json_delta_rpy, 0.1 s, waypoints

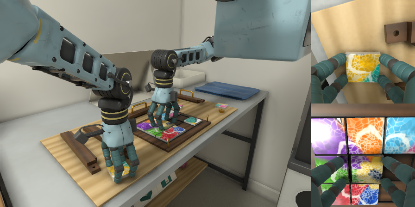R 325 30 42, 0 0 -100, 0 -100 0, 55, tips 19 -35 131, 19 36 131, -19 35 131, -19 -35 131. L 256 277 22, 0 0 -100, 97 -25 0, 45, tips 19 30 131, 19 -31 131, -19 -31 131, -19 30 131. Base. Camera -76 490 332, 65 -68 -34, -72 -69 -1

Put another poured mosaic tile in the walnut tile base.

{"right": {"position": {"x": 0.5, "y": 7.4, "z": 0.9}, "rotation": {"roll": -0.2, "pitch": 0.0, "yaw": 0.0}, "thumb": {"thumb_x": 0.0, "thumb_y": -0.8, "thumb_z": 0.4}, "index": {"index_x": 0.0, "index_y": 0.6, "index_z": 0.0}, "middle": {"middle_x": 0.0, "middle_y": 1.1, "middle_z": 0.0}, "ring": {"ring_x": 0.0, "ring_y": -1.2, "ring_z": 0.0}}, "left": {"position": {"x": 0.9, "y": -0.8, "z": 14.3}, "rotation": {"roll": 0.1, "pitch": -0.1, "yaw": -0.5}, "grip": 0.27, "thumb": {"thumb_x": 0.0, "thumb_y": -11.4, "thumb_z": -2.4}, "index": {"index_x": 0.0, "index_y": 20.3, "index_z": -4.9}, "middle": {"middle_x": 0.0, "middle_y": 20.3, "middle_z": -4.9}, "ring": {"ring_x": 0.0, "ring_y": -18.3, "ring_z": -4.4}}, "base": {"forward": 0.5, "left": 0.1, "turn_left": 0.0}}
